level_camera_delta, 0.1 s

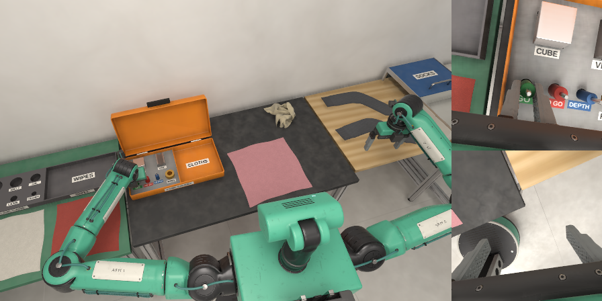R 609 908 715, 0 100 -1, 100 0 7, 110. L -393 1090 669, -11 93 34, 96 1 29, 18. Base. Camera 1142, 0 79 61, 100 0 0

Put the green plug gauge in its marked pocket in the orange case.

R500500500 L500505500500500500482 B500500500
